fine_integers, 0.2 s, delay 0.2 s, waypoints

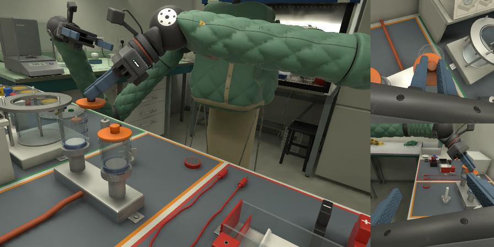R 607 -258 289, 16 98 -13, 96 -12 26, 110. L 823 -23 207, 57 -52 -64, -68 -74 0, 16. Camera 1156 372 333, -83 -44 -35, -49 87 7
60659,-25782,28902,-13019,-14393,-14326,11000,82349,-2350,20682,24131,-9414,11350,1623

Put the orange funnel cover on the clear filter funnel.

60749,-25836,28838,-13019,-14400,-14327,11000,85152,-5011,19207,24150,-9419,11341,1137
